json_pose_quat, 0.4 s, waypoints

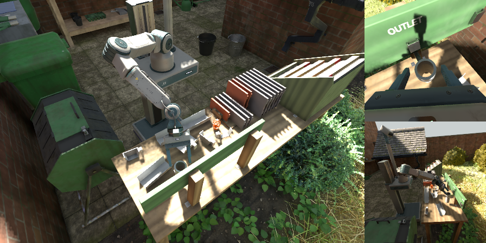R 667 -313 197, 62 -29 -73, -43 -90 0, 75. Base. Camera 1015 -571 965, -52 40 -75, 60 80 1
{"arm": {"position": [0.667, -0.313, 0.197], "rotation": [0.081, 0.907, -0.205, 0.359], "gripper": 0.075}, "base": [0.000, 0.000, 0.000]}

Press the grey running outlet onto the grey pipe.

{"arm": {"position": [0.604, -0.264, 0.216], "rotation": [0.096, 0.882, -0.304, 0.347]}}
